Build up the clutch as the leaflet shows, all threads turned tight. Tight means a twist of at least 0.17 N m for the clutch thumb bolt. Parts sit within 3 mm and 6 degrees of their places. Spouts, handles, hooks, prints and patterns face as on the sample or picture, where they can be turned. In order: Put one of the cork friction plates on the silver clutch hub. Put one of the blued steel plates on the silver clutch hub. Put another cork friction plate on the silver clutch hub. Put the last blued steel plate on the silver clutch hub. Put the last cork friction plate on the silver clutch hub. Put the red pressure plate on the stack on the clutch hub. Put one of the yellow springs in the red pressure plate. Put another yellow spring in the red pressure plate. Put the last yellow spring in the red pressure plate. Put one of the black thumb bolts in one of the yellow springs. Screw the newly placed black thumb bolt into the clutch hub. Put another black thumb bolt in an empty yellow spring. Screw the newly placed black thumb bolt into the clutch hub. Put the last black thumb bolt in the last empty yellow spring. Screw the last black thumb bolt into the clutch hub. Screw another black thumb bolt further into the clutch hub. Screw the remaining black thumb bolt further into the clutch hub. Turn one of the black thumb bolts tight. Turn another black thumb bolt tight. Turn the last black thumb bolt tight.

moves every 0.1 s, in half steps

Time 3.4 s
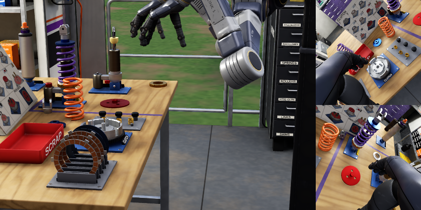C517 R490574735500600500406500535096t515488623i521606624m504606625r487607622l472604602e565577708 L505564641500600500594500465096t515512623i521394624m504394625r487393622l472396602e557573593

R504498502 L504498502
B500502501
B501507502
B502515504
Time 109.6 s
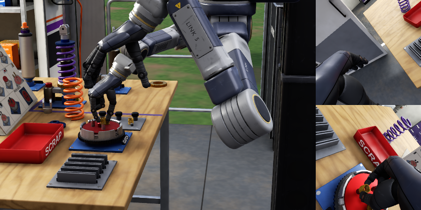C517 R456623639500600500405500470006t516532624i515561625m507545563r490543556l478542551e522571715 L480564520500600500599500486096t515512623i521394624m504394625r487393622l472396602e541574485

R502510501
R502510501
R502508501
R502508501t500506498i501494498
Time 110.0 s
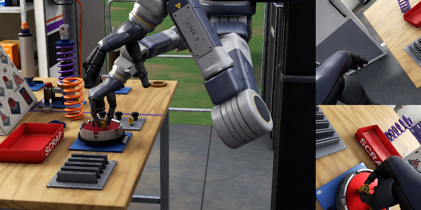C517 R456625639500600500405500470006t516532624i515561625m507545563r490543556l478542551e523572715 L480564520500600500599500486096t515512623i521394624m504394625r487393622l472396602e541574485

R502508501t500501500i500499500
R502506501t500498500i500501500
Rt500497500i499503500
R502500501t501496500i500504500
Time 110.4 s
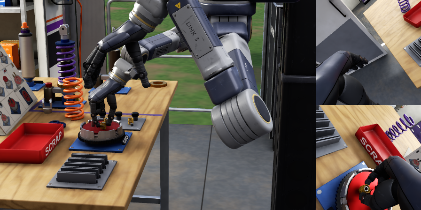C517 R456627639500600500405500470010t515529624i515563626m507545563r490543556l478542551e523573715 L480564520500600500599500486096t515512623i521394624m504394625r487393622l472396602e541574485

Rt500496500i500505500m500500502r500499502l500499501
Rm500497504r500496504l501498505
Rm500500505r500499505l500499504
Rm500499508r500497505l501498504
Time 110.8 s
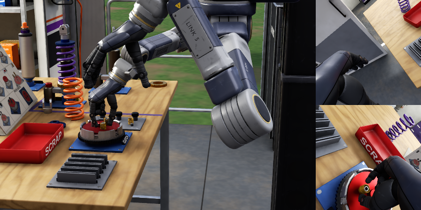C517 R456627639500600500405500470015t515526625i515567626m507544567r490541560l478540555e523573715 L480564520500600500599500486096t515512623i521394624m504394625r487393622l472396602e541574485

Rm500500506r500500506l501499504
Rm499501504l501499504
R502496501t500501500m500500502l500501503
R504488502500498500500m500500502r500500502l500500501
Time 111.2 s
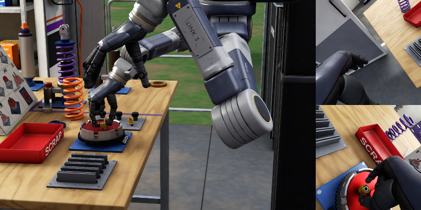C517 R456626639500600500405500469015t515526625i515568626m506544572r490541565l479539559e523573715 L480564520500600500599500486096t515512623i521394624m504394625r487393622l472396602e541574485

R507480509500494500500t500498500i500502500m500500502l500500501
R510474523500492500500e514470523
R517472542499490502500e533460535
R528474563500486500500
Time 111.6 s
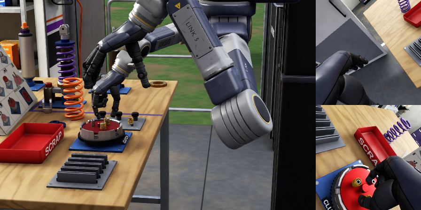C517 R459621646500600500407500463018t515524625i515570626m506544574r490540566l478539560e527567720 L480564520500600500599500486096t515512623i521394624m504394625r487393622l472396602e541574484

R536482582500484500500
R540490592498484499500
R541500595498486499500
R541512595500486500500
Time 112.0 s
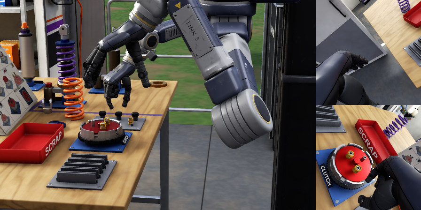C517 R467620666499600499412499453018t515524625i515570626m506544574r490540566l478539560e547556729 L480564521500600500599500486096t515512623i521394624m504394625r487393622l472396602e541574484

R539526590500484500500e573462511
R536538582500484500500e562486502
R528544568500486500500e547512496
R523544550500486500500
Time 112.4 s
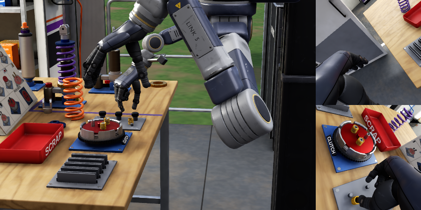C517 R474628683499600499417499444018t515524625i515570626m506544574r490540566l478539560e562553729 L480564521500600500599500486096t515512623i521394624m504394625r487393622l472396602e541574484

R516536530501488498500
R508526512501492498500
R503514503
hold
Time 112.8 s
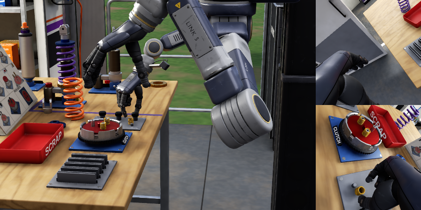C517 R475633686500600499420500440018t515524625i515570626m506544574r490540566l478539560e564557728 L480564521500600500599500486096t515512623i521394624m504394625r487393622l472396602e541574484

hold
hold
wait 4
R501506498
R501512498
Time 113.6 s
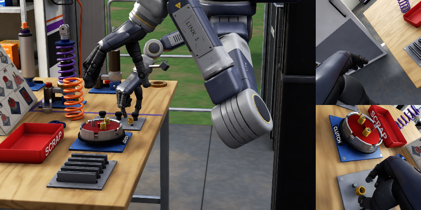C517 R475634685500600500420500440018t515524625i515570626m506544574r490540566l478539560e564558728 L480564521500600500599500486096t515512623i521394624m504394625r487393622l472396602e541574484

R502518501
R502522501
R501520498
R501514498
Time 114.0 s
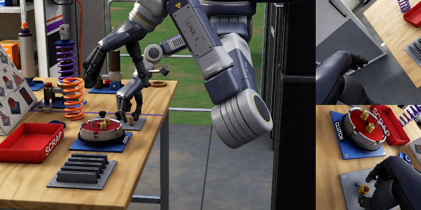C517 R475638685500600500420500440018t515524625i515570626m506544574r490540566l478539560e563561728 L480564521500600500599500486096t515512623i521394624m504394625r487393622l472396602e541574484

R502506501
R502502501
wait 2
Rt500505500i500495500
Rt500506500i500494500
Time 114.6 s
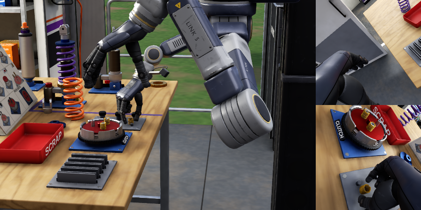C517 R475639685500600500420500440017t515524625i515569626m506544574r490540566l478539560e563561727 L480564521500600500599500486096t515512623i521394624m504394625r487393622l472396602e541574484

Rt500506500i500494500
Rt500505500i500494500
Rt499504500i500494500
Rt499505500i500494500
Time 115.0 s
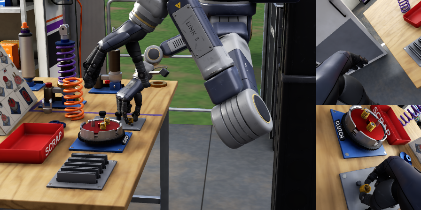C517 R475639685500600500420500440007t515531625i515562626m506544574r490540566l478539560e563561727 L480564521500600500599500486096t515512623i521394624m504394625r487393622l472396602e541574484

Rt500503499i500496499
Rt501508497i501492497m500500498r500500498l501500498
Rt502512496i502488495m500500497r500500497
Rl501501497
